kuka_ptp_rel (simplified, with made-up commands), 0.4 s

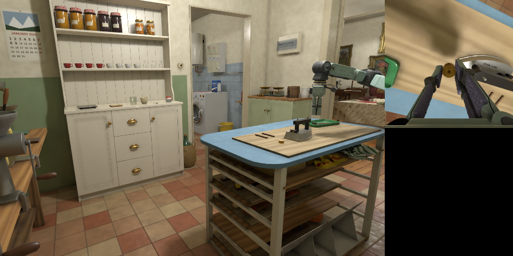R joints 63 104 -76 109 -72 99 -120, 671 -50 927, 0 0 -100, 20 98 0, 25. Torso joints 596. Base. Camera 698 1400 1129, 47 -86 -22, -88 -48 -3

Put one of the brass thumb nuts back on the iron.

PTP_REL {A1 -12.72, A2 -0.63, A3 -0.07, A4 -7.81, A5 -2.46, A6 2.55, A7 -29.67}
GRIP(16.5)
